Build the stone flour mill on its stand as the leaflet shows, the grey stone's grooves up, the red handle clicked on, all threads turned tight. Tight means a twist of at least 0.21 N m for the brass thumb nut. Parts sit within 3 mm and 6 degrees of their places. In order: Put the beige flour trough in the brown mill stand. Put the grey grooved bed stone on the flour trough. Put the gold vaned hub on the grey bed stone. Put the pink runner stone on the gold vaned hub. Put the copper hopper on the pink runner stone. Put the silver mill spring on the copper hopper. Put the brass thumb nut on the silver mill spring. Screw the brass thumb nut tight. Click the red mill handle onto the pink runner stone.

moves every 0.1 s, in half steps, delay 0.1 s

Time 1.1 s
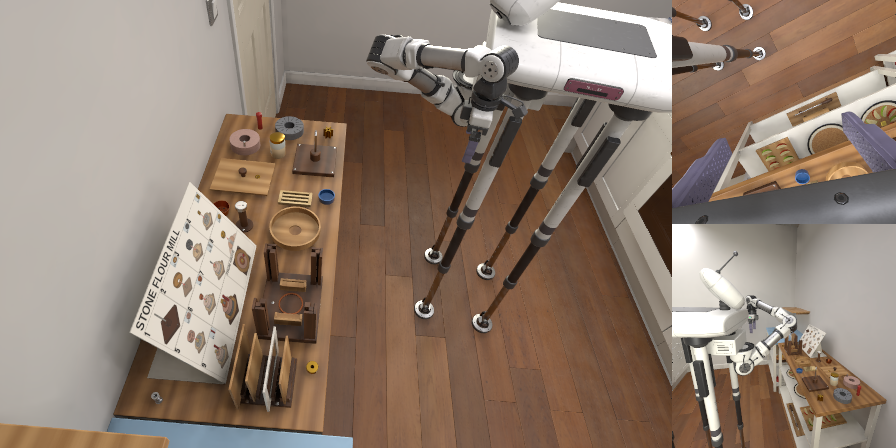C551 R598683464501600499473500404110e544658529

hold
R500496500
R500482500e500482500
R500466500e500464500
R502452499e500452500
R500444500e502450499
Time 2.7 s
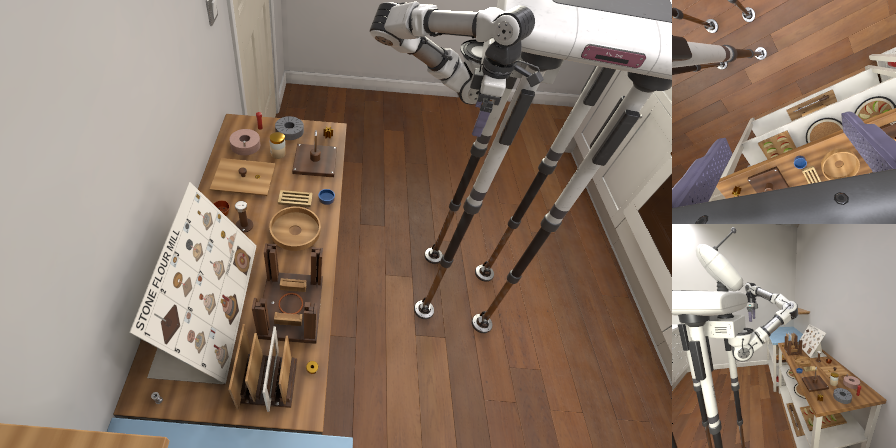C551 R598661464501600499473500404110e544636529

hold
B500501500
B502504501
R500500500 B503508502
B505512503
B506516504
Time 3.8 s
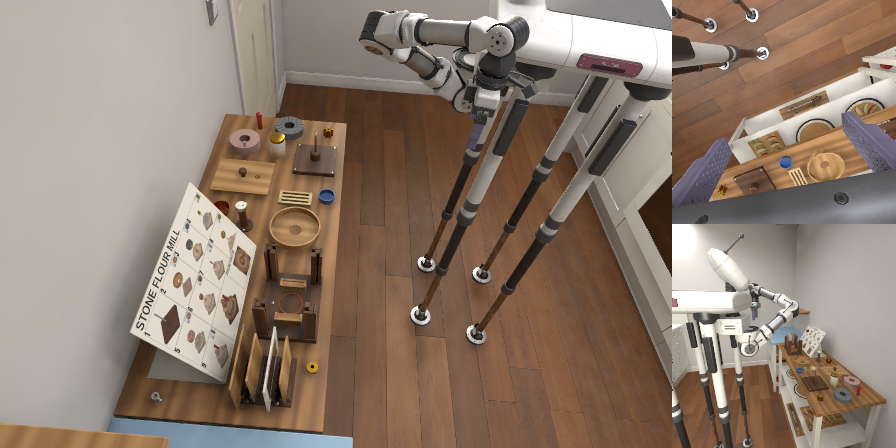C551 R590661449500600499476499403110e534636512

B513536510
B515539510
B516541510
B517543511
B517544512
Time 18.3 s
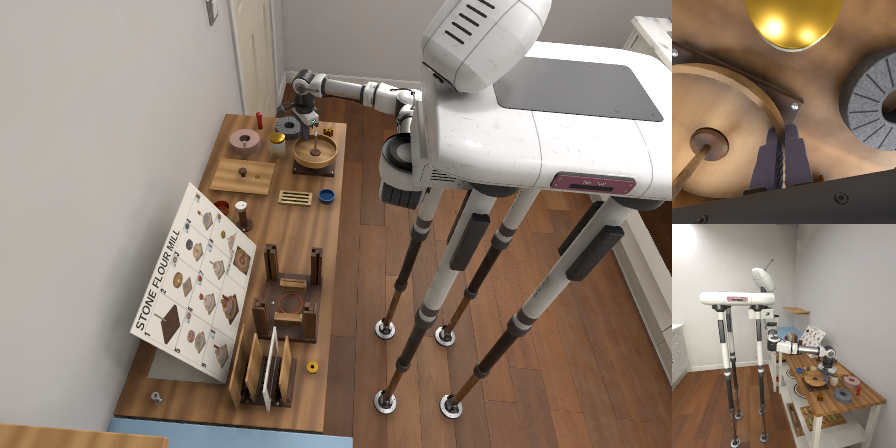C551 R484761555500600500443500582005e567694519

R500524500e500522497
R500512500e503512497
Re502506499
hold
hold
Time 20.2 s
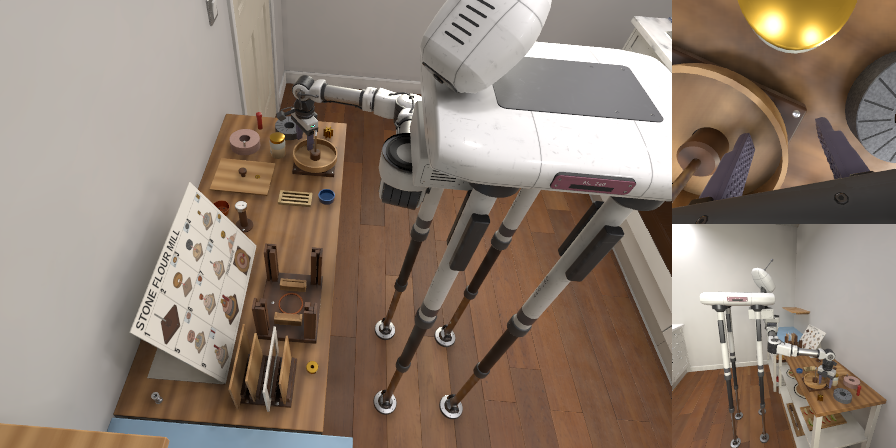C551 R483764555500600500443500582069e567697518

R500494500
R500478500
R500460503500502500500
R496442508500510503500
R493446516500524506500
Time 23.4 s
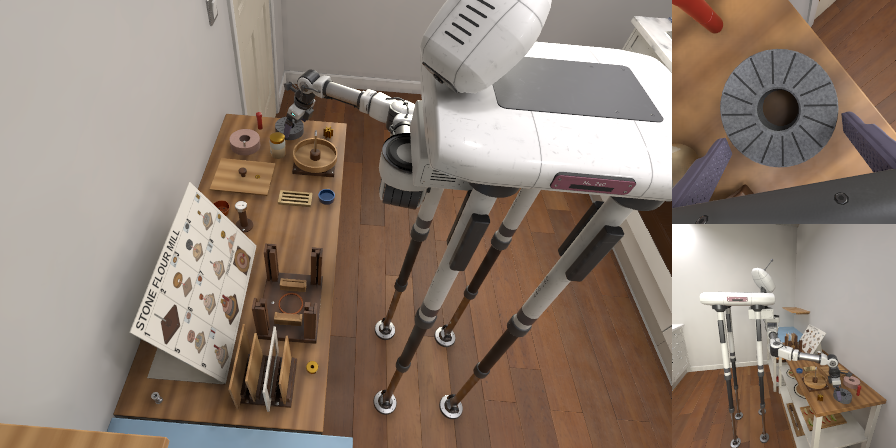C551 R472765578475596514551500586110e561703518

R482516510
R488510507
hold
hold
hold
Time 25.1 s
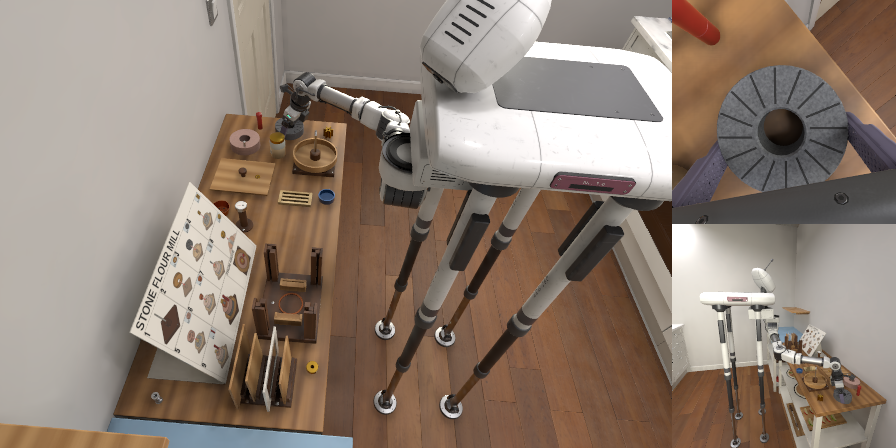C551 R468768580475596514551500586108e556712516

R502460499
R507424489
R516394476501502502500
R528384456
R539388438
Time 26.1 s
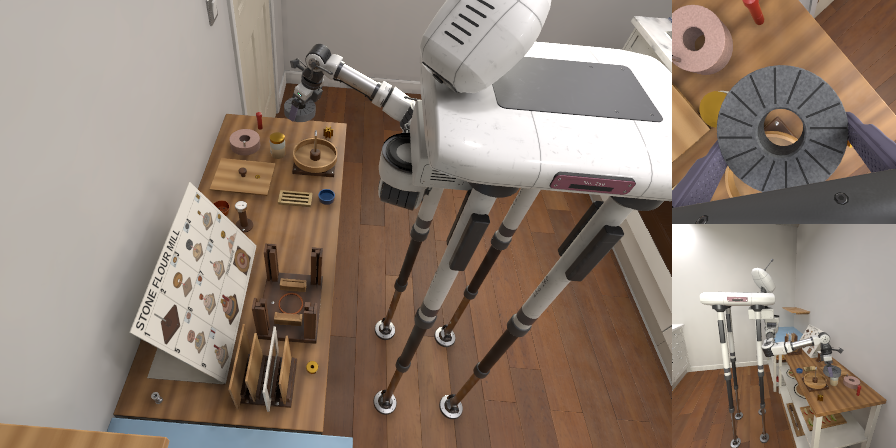C551 R482731560475596516552500585108e576702516

R562480400e569524468
R546504427e544544471
R525524458e515560477
R508524485e500546487
Re500518494
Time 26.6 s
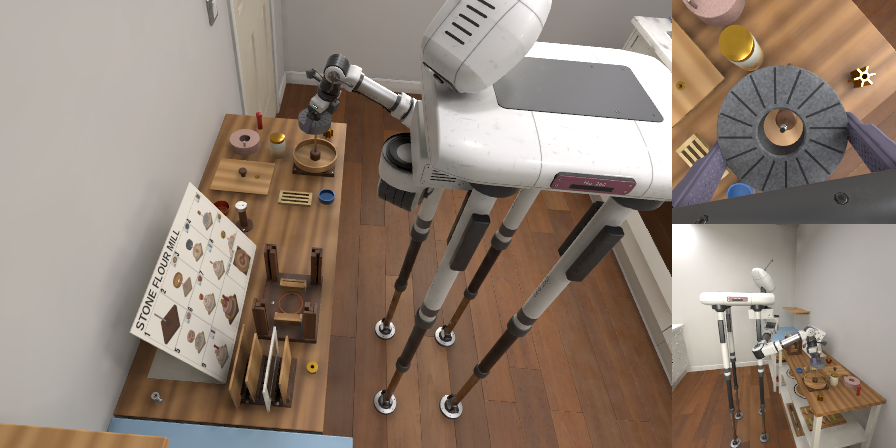C551 R495728539476596516554499584108e589710509

R502498499
hold
hold
hold
Re494512500
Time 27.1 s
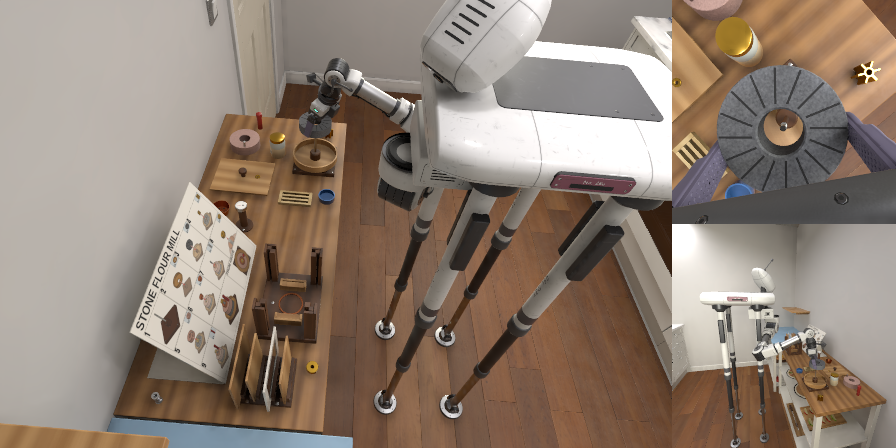C551 R495730539476596516554500584108e589712508

Re479536497
Re468556493
R500496500e461562491
R500496500501500502500e457560489
Re456556488
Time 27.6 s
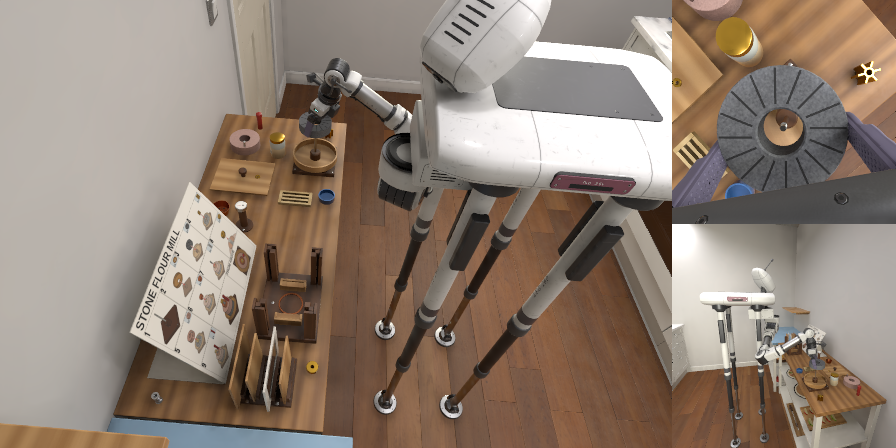C551 R495730539476596516554500584108e584722507

Re461548488
R502510496
R503528495e517510489
R503556495e540506482
R503578497e534522472
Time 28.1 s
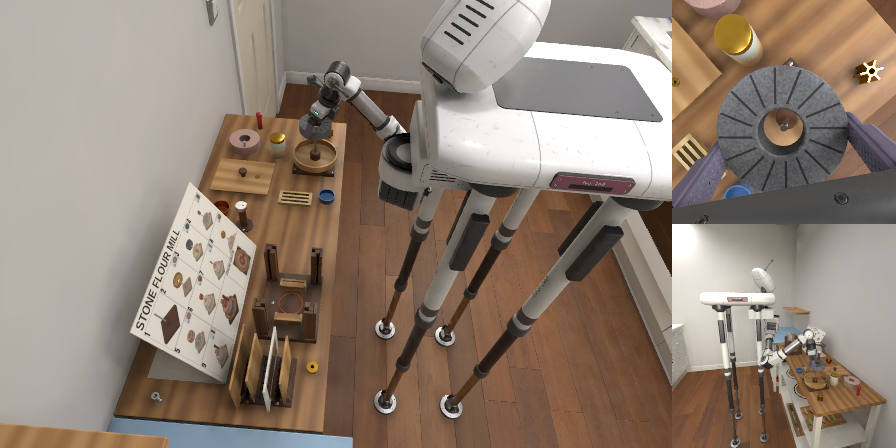C551 R495735538475596516554500584108e580732503

R502586499
R500580500e503550461
R500560500e494546465
R500540497e488540471
R502530499e491530476
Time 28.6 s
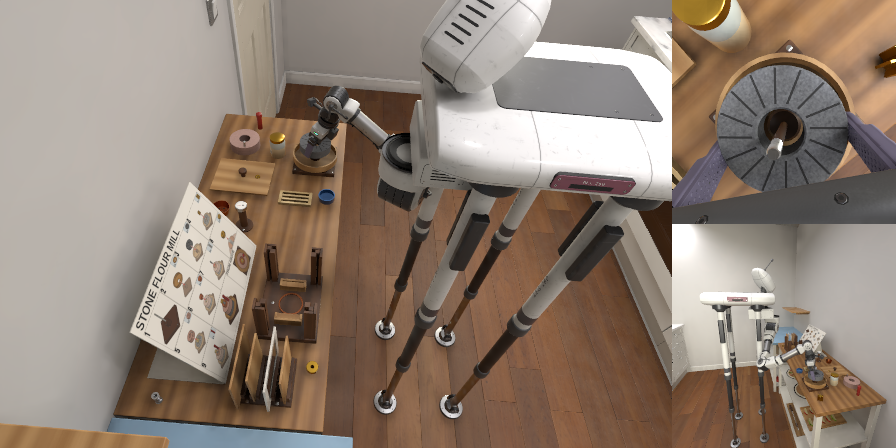C551 R495754538476596516554500584108e582741495

R502532499e489532475
R500530500e491528476
R499524498
R502512499
hold
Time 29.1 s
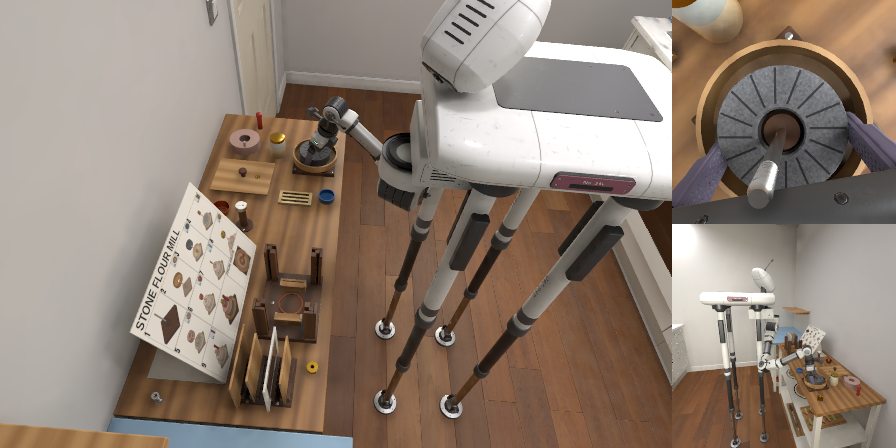C551 R495763538476596516554500584108e580749488

R500498500500500500500
hold
R500496500
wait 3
R502496499500500500510
R500500500
hold
R500488500
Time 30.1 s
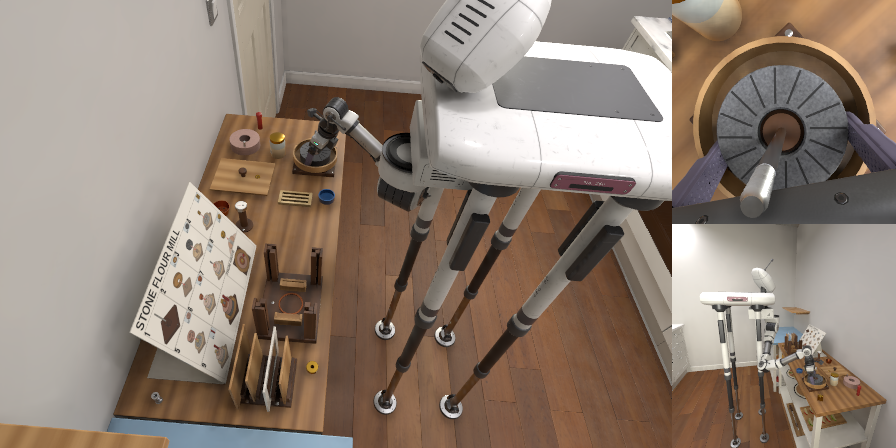C551 R496763538475596516554500584110e580749489

R500472500e505480519
R498442501e515452540
R501414504e523422559
R506396516500500497500e533382574
R509388532498498494500e537346578
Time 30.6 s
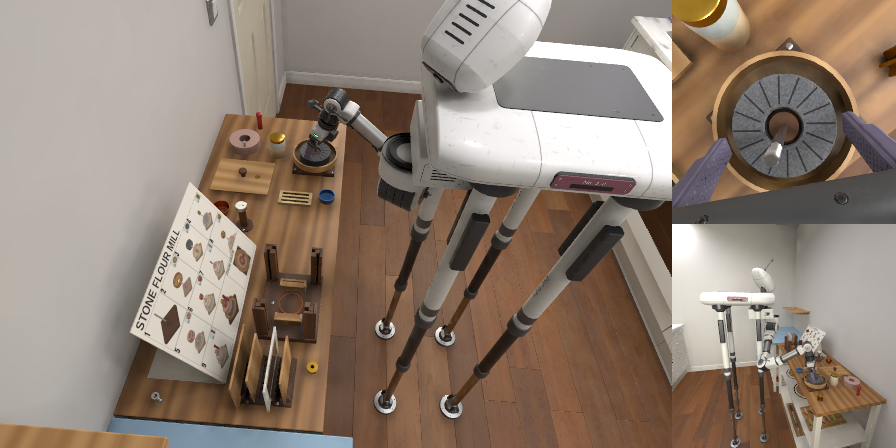C551 R495752539475596516554500584110e582740496

R514394554492498491500e532318572
R521406574488496486500e515312558
R525446589487496482500e494354539
R524498597489496481500
R524556590490496482500
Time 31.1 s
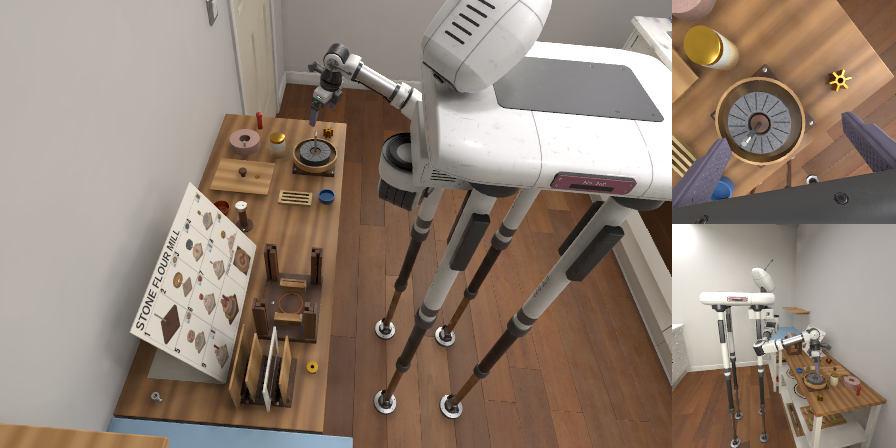C551 R499728553485598509552500585110e587698512

R519592575491496486500
R517606561494498490500
R515602552497498490500
R512584542498498491500
R507562530498498494500
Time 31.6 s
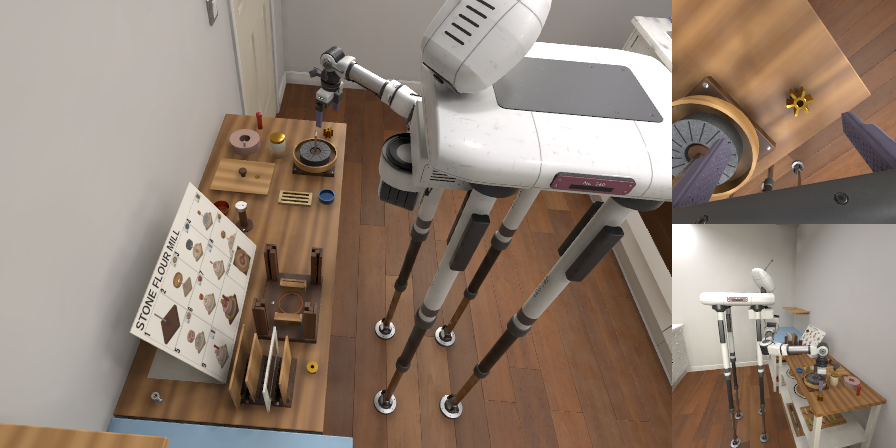C551 R504748572497600501550500587110e577699516

R504536517
R501516507
hold
hold
R500500497499500498460
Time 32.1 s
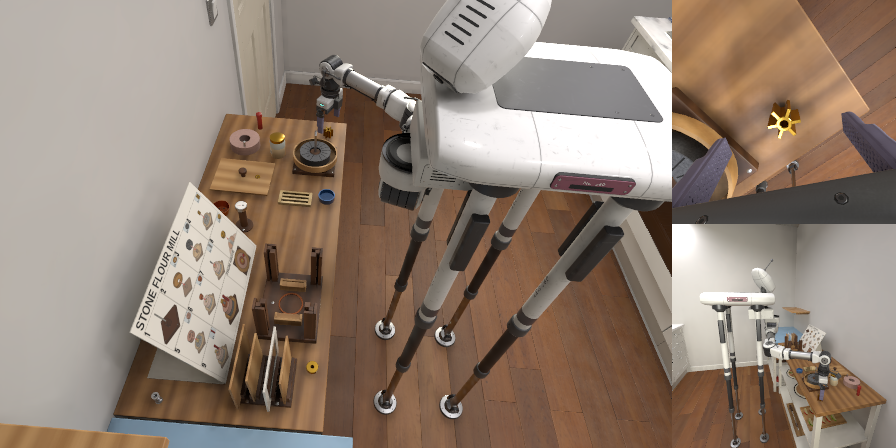C551 R505756577499600500549500587110e573702516

R499500498499500498460
R500500500500500500460
hold
R500500500500500500460
hold
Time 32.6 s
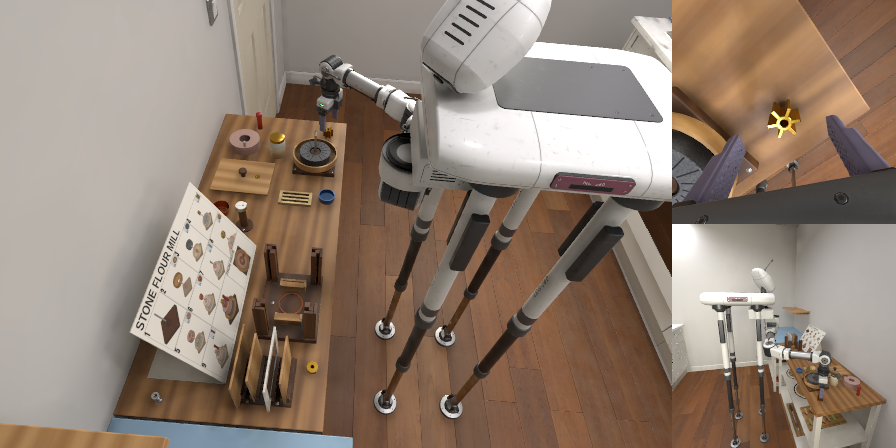C551 R505756577500600500549500587067e573702516

R500500500
hold
hold
R500512500
R500532500
R502546499500498500500
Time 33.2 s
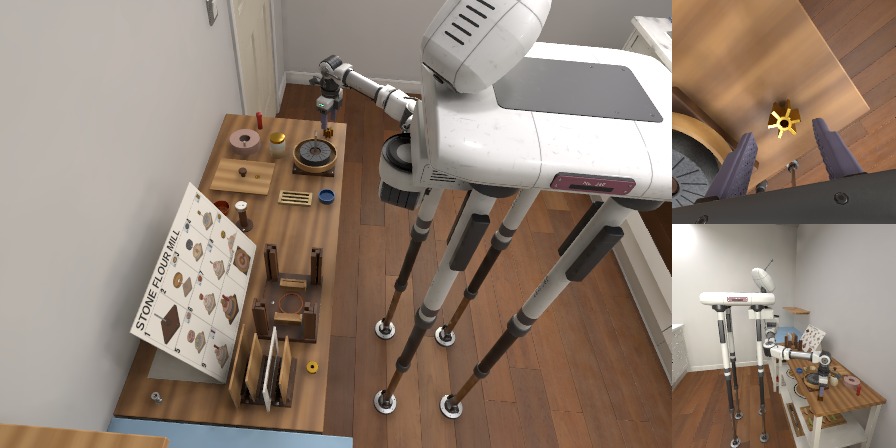C551 R505758577500600500549500587056e573703516

R502548499
R500534500
R500518500
hold
hold
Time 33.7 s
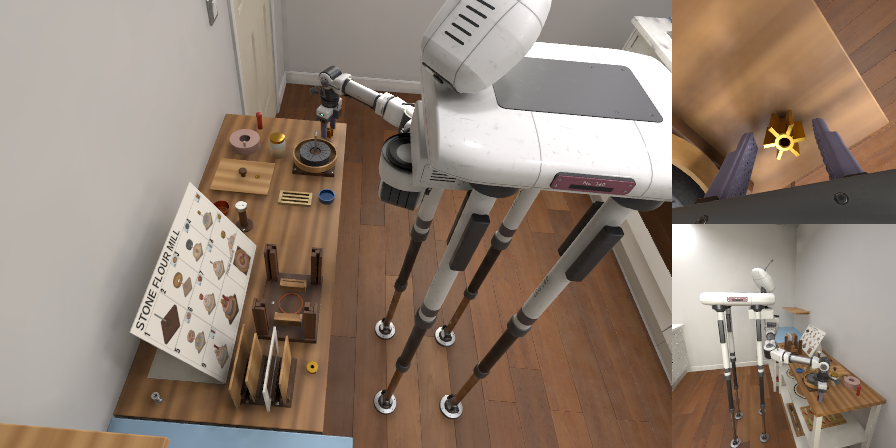C551 R505766577500600500549500587056e573706516

R500498500500500500460
R500498500500500500460
R500498500500500500460
R500500500500500500460
R500500500500500500463
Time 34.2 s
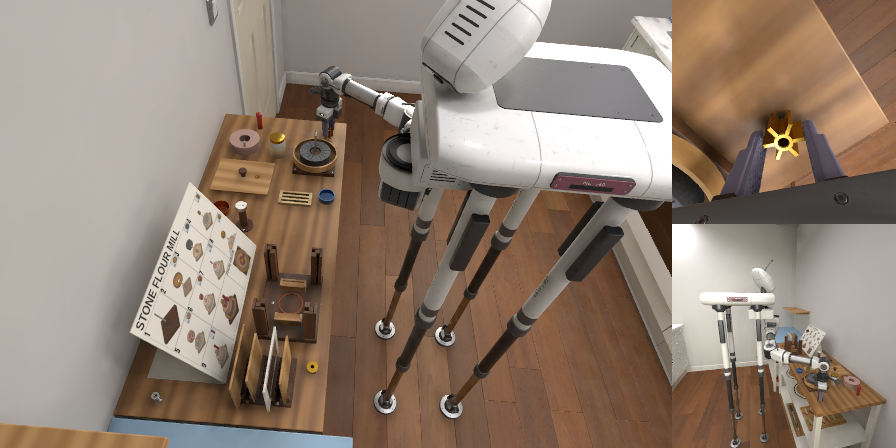C551 R505766577500600500549500587037e573706516

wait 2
R500488500
R500470500
R499444496
R498420488
R495400475500508500500
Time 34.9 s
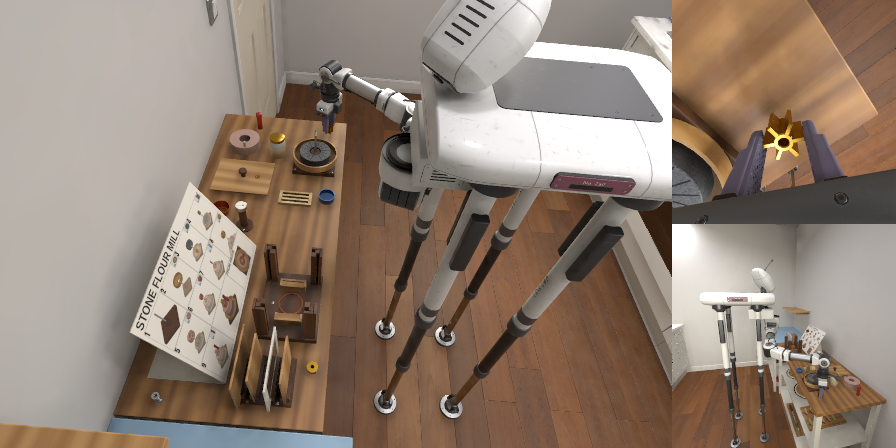C551 R505756576500600500549500587037e574701516

R491392458500518500500e518462500
R485396439500528500500e523450499
R482406426500534500500e524438498
R481422412499538498500e529426497
R477440399499542498500e525436492
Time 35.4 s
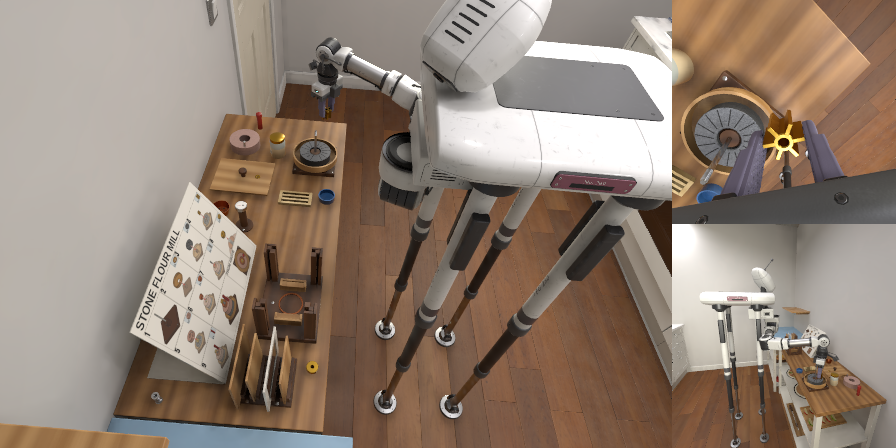C551 R501731560500600501568499573037e580687516

R476464394498542501500e525440489
R476482397498540501500e521460490
R483494415497534500500e509476495
R487504438497526500500
R492504465500516500500
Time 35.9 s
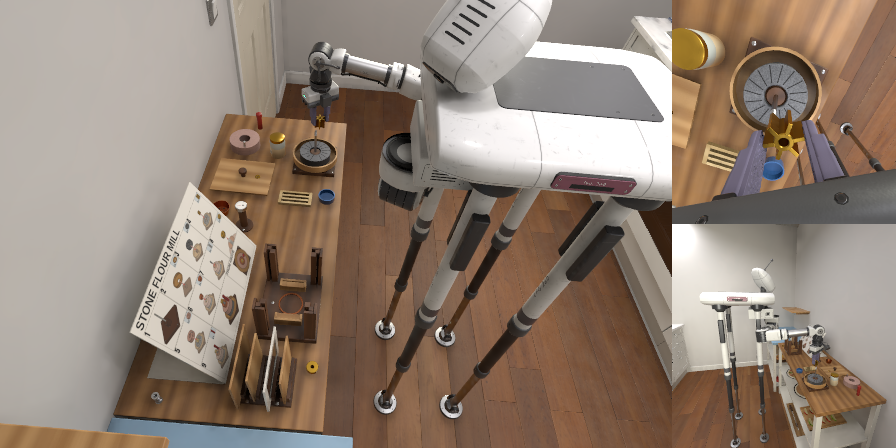C551 R497726538500600500587500550037e584678514

R496502485
hold
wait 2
R500500503
R497502505
R496506508
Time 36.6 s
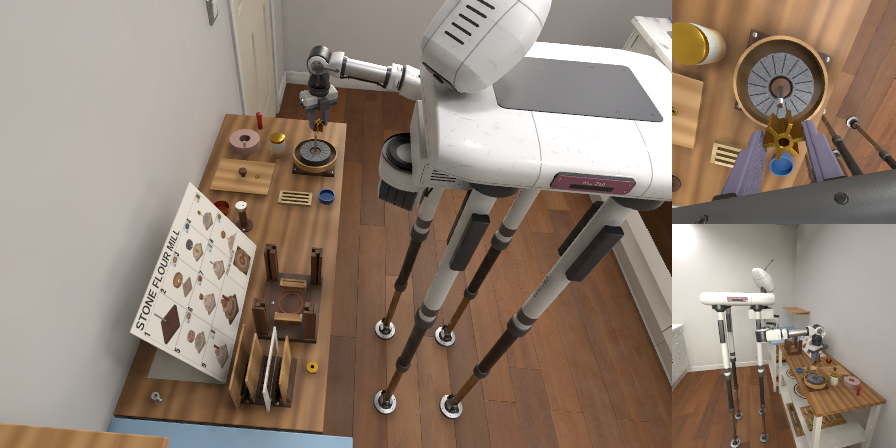C551 R496727535500600500589500546037e584678514

R496506508
R496506508
R495504507
R495506507
R495506507
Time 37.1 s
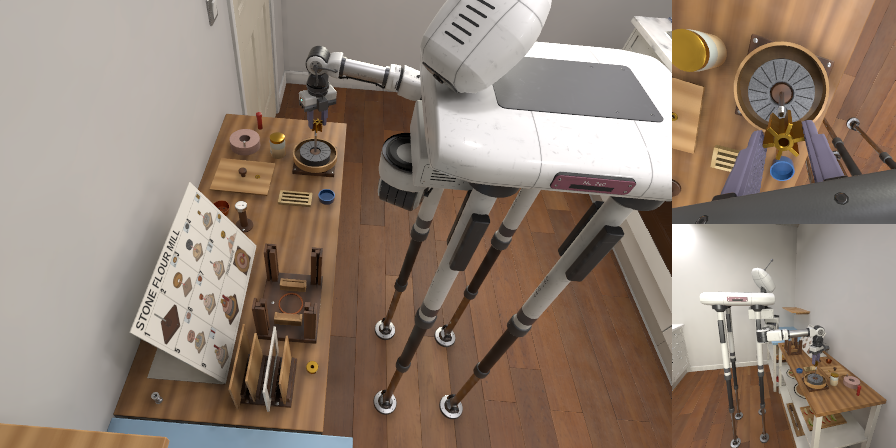C551 R495728537500600500589500546037e583679515

R495506507
R495506507
R497506505
R500508503
R501510502
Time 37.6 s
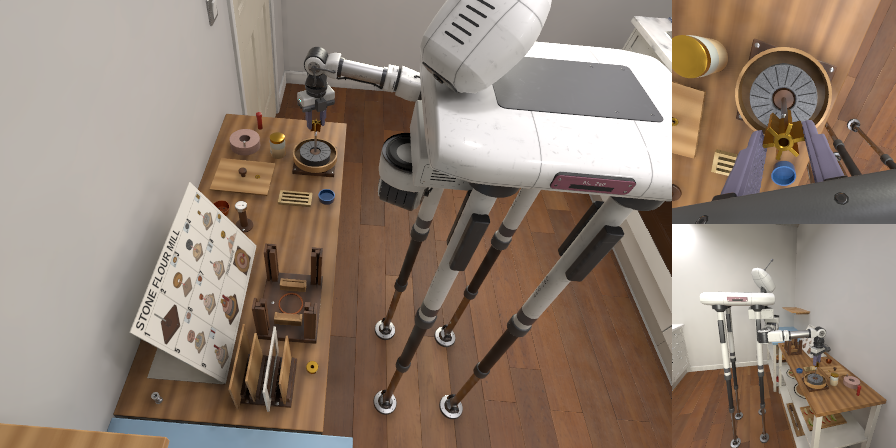C551 R494730539500600500589500546037e582680515

R500510500
R500508500
hold
hold
hold
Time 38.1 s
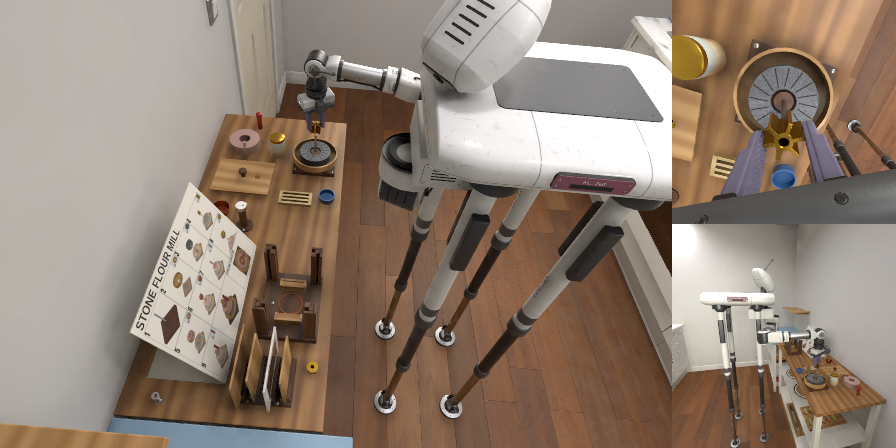C551 R494732539500600500589500546037e582681515

R500516500
R500538500
R500564500
R500576500
R500574500
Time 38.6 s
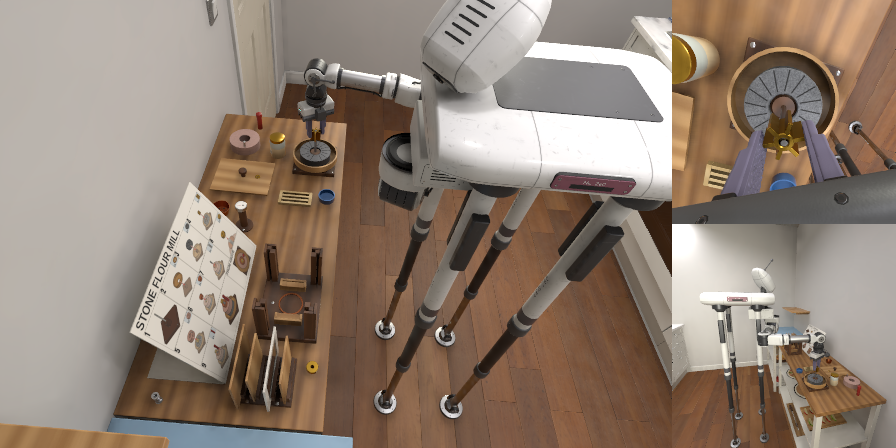C551 R494743539500600500589500546037e582686515

R499562498
R500544500
R500528500
R500512500
hold
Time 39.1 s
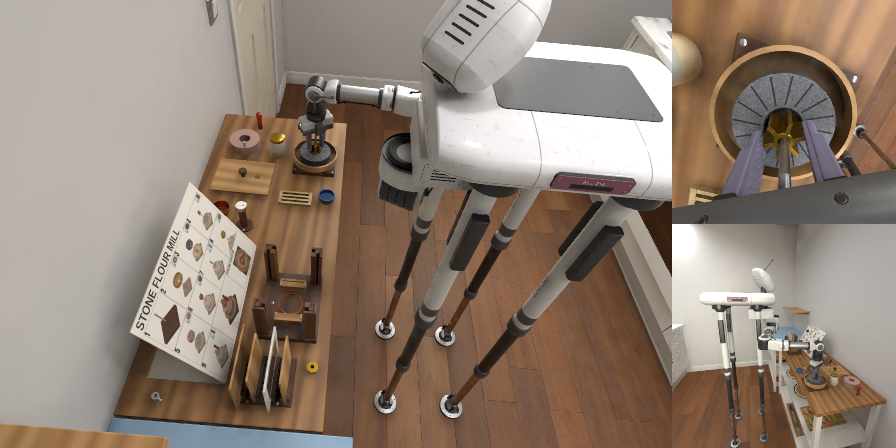C551 R494754539500600501589500546037e582691515

hold
R500500500498500501540
R500500500498500501540
R500500500500500500540
R500500500499500498540
R500500500499500498540
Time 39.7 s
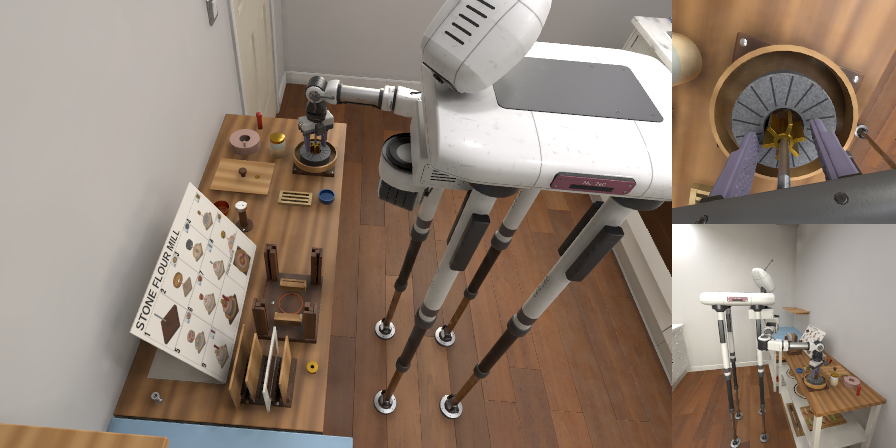C551 R494754539500600500589500546058e582691515

R500500500500500500538
hold
R500500500
hold
hold
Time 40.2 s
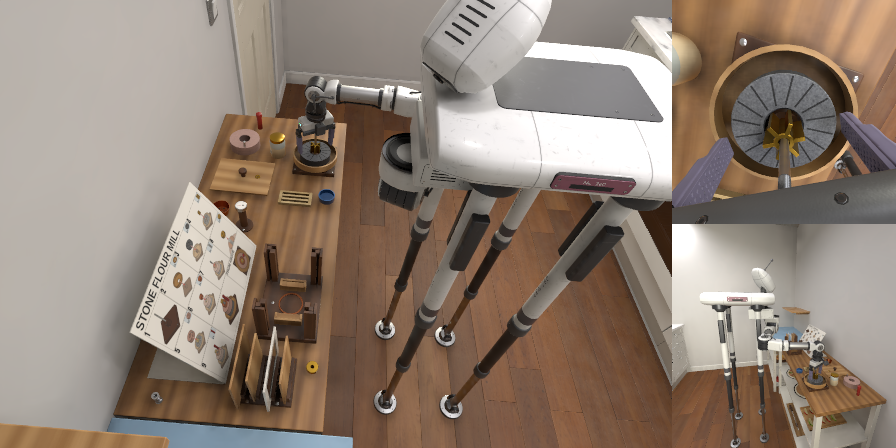C551 R494754539500600500589500546110e582691515

R491494502
R478482505501498502500
R458464509504494502500
R436448514505490503500
R413444518505488503500
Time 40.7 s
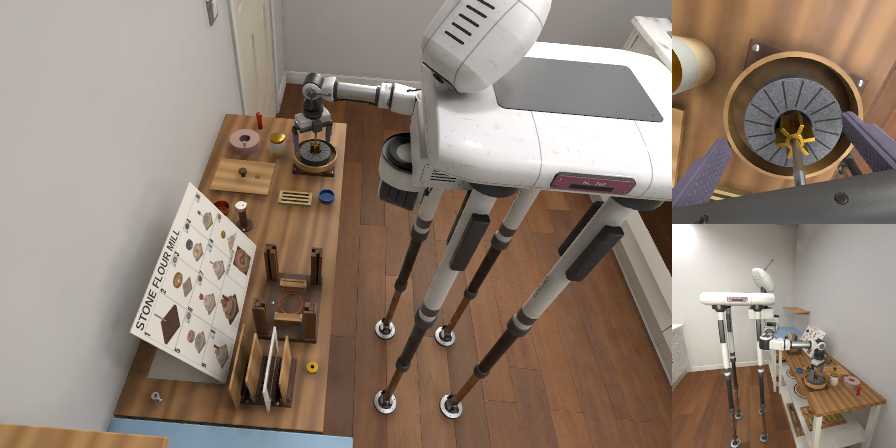C551 R490750540499600501588500547110e579689516

R396448522508486504500e409482519
R384462524510486505500e398490515
R379482527508484506500e390492509
R377508525508484506500e390502503
R380532525508484506500
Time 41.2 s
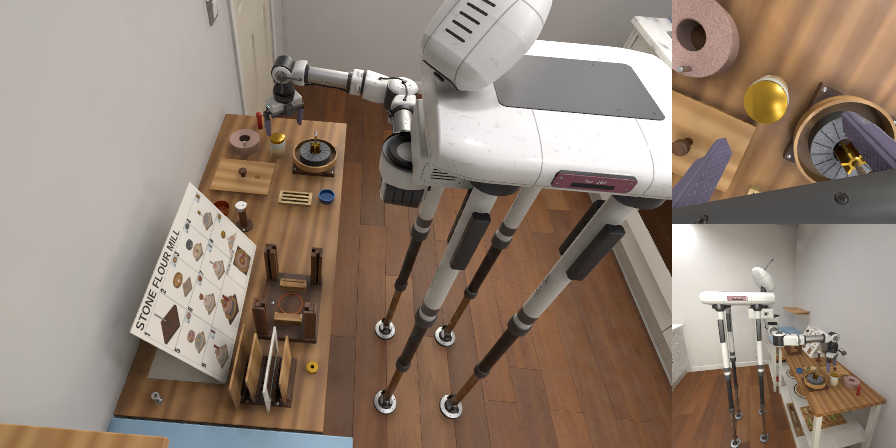C551 R463739545495600507582500558110e555685520

R389546523508486506500
R405560520508488506500
R426556515507490505500
R449546511505492503500
R471528509
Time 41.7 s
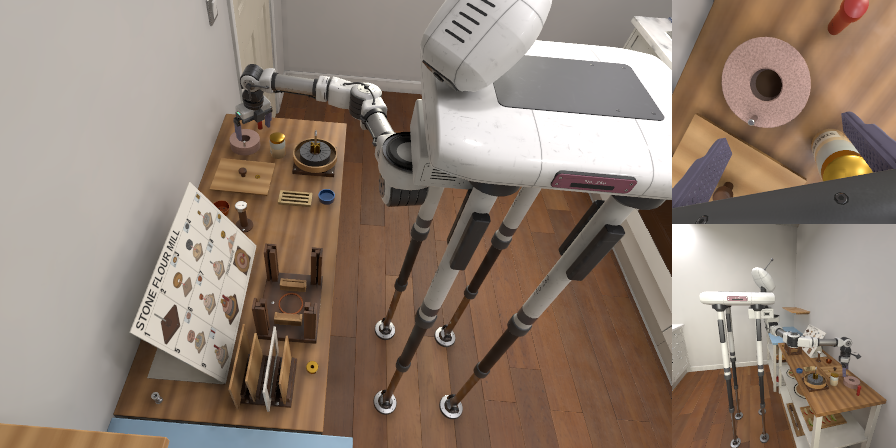C551 R436751550489599511574500568110e528691517

hold
R498504501501500502500
hold
hold
R499516498
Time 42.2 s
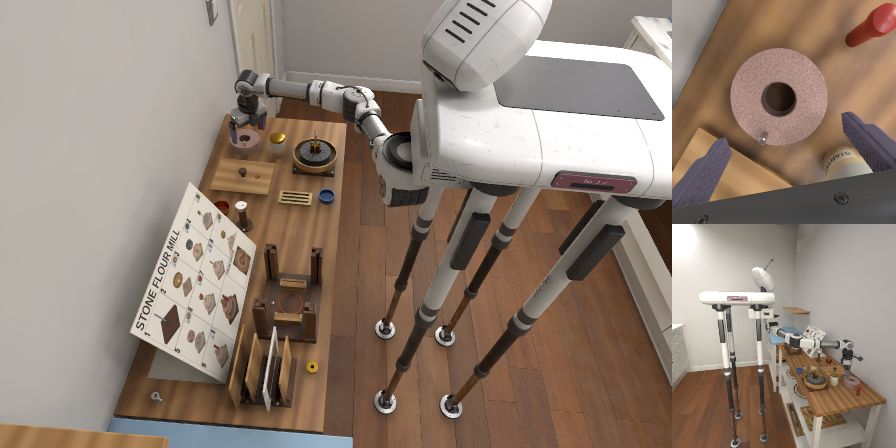C551 R433754551488599513573500569110e527692516

R497534500500502500500
R496548501
R495550507
R492544512
R487532516
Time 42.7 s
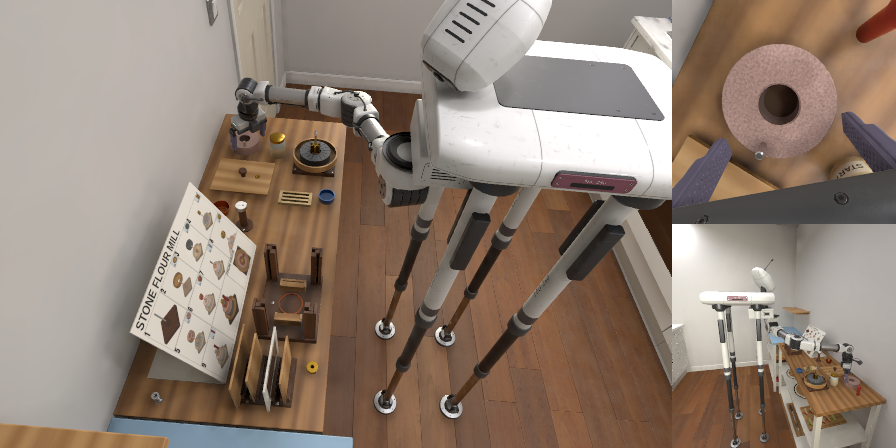C551 R432763552489599513573500568110e524697515

R484522516
R484518516
R489510509
hold
hold
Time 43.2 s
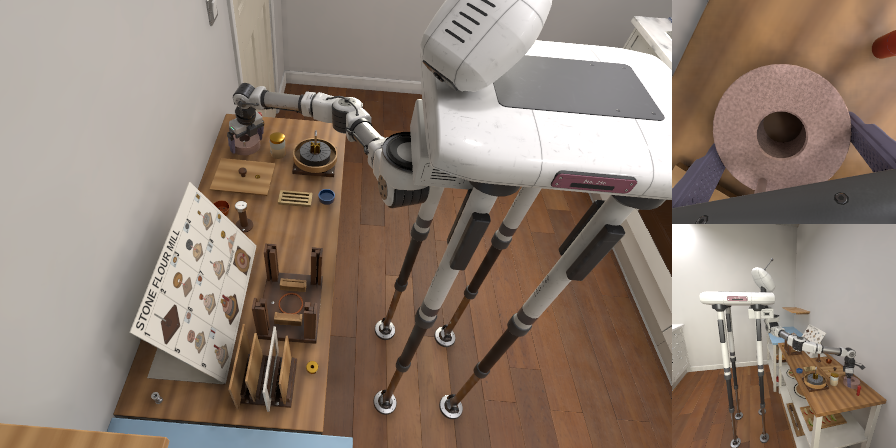C551 R429768555489599513573500568110e519699513

R500498500500500500460
R500500500500500500460
R500500500500500500460
hold
R500500500500500500490
R500500500500500500490
R500496500500500500490
R500478500
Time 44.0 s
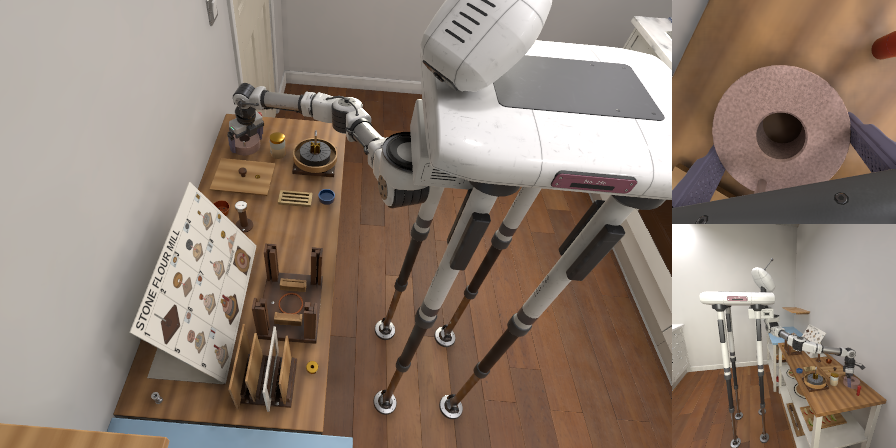C551 R429768555489599513573500568108e519699513

R501456502500498500500
R505426503501492502500
R514410504501480502500
R522422505501456502500
R526444507498434501500
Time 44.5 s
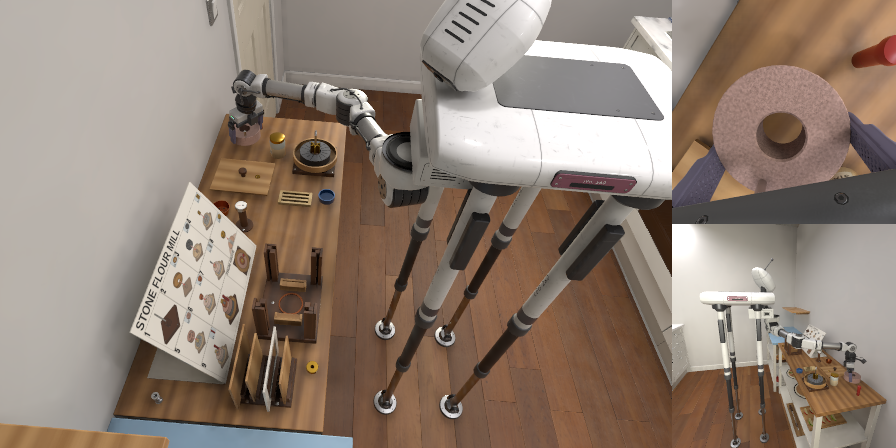C551 R431754555487599512566500575108e522693515

R532458507498422501500
R532458507500418500500
R536456506501418502500
R541456505500420500500
R544458502498420501500
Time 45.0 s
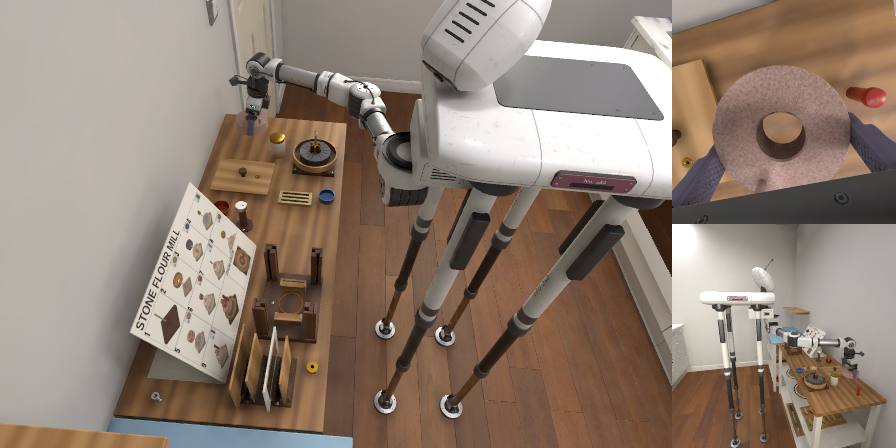C551 R440743557483599499495500600108e533688518

R547460497498418501500
R553464492500418500500
R559464487500418500500
R565466481500418500500e545498507
R570468478498418501500e551502504
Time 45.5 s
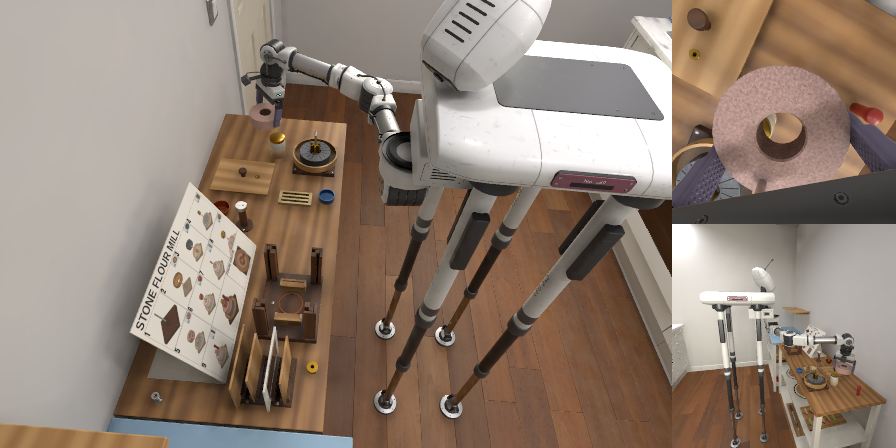C551 R453736555487599489435500576108e539686519

R575472474498418501500e554500505
R578472468498420501500e559488502
R583474464500420500500
R586476462499418498500e566476497
R588476462499418498500e570468493
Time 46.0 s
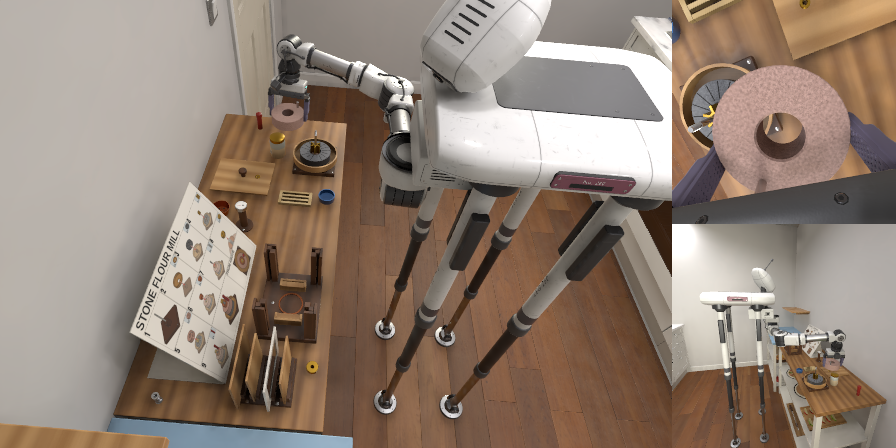C551 R474729547499599483400500506108e558683520

R586476462497420500500e569448489
R578480466497426500500e562454487
R563488473499434498500e547460487
R540508482499460498500e532470489
R522524489499484498500e520488493
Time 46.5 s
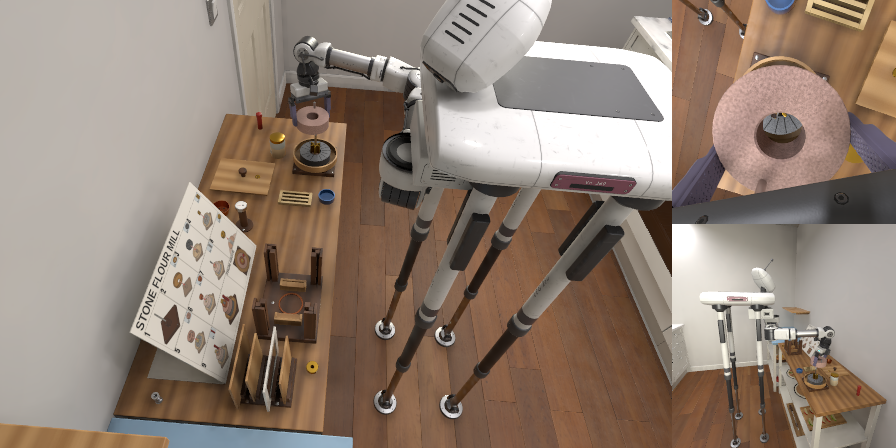C551 R491726540508599485413500451108e571675518

R509520495e509502498
R504506499500500500500e504500499
Re502496499
hold
R500496500
